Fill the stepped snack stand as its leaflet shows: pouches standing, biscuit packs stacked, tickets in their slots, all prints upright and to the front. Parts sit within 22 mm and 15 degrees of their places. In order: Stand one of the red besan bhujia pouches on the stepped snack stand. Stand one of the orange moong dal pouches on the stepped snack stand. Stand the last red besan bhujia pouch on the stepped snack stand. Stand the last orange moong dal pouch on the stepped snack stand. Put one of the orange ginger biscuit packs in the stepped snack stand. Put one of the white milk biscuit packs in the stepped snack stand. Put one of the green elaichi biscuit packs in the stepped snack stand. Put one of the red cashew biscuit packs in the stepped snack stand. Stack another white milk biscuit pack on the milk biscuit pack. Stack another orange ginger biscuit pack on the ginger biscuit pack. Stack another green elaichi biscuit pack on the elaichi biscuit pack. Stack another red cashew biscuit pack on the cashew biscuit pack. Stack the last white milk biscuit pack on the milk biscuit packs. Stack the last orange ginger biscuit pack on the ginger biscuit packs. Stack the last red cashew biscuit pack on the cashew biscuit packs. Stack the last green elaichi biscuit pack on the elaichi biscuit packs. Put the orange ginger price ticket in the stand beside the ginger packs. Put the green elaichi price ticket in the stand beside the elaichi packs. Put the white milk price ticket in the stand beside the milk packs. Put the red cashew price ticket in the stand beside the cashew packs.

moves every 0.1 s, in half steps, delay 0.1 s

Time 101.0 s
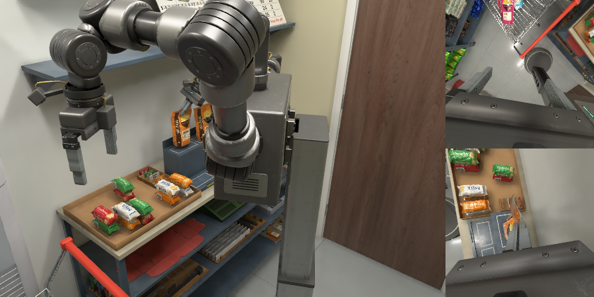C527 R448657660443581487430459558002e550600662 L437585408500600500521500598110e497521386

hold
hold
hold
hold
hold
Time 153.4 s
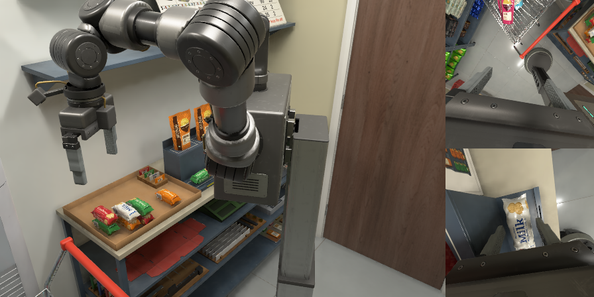C527 R545712730514598516577500436066e539610663 L437585408500600500521500598110e496521386

R524448426497488503500
R519462396495480504503
R499480379493474504500
R474496372493472504500
R446506374490472503500
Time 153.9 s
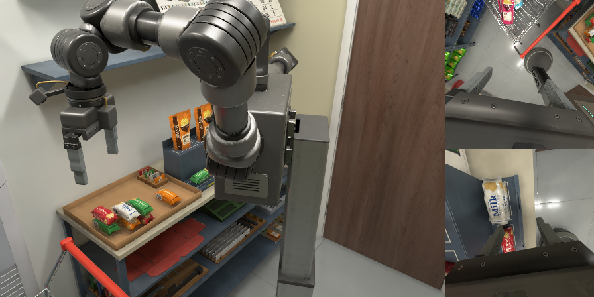C527 R548704707509598515586500449069e563595658 L437585408500600500521500598110e496521386

R425510381490470503500
R412512387490468503500
R413512392489468503500
R411512391489466503500e474514512
R411510391489464503500
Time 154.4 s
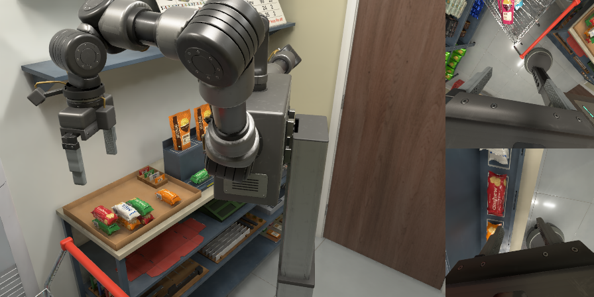C527 R528706677503600509597500475069e567592656 L437585408500600500521500598110e496521386

R411510391488464502500
R411510391488464502500
R411512391489462499500
R413510390489462499500
R413510392489464499500
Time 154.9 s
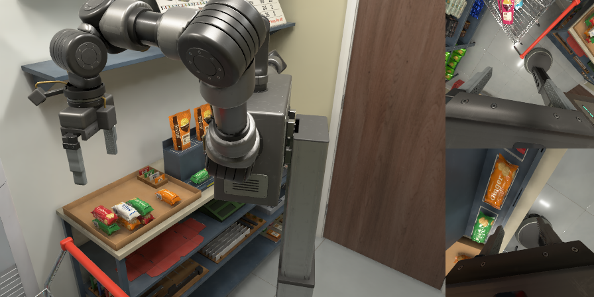C527 R504709649500600500600500508069e552599661 L437585408500600500521500598110e497522386

R416510394489464499500e388542511
R416510394489464497500e373540502
R414508394491466497500
R413508390491466497500
R410508395491466497500
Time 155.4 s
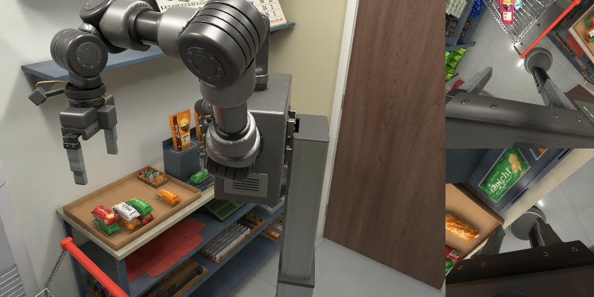C527 R482711621504600492592500540069e522610663 L437585408500600500521500598110e496521385

R407510405493466496500
R397510422493468496500
R383508450493470496500e379512444
R373508480494472495500
R378508510494476495500
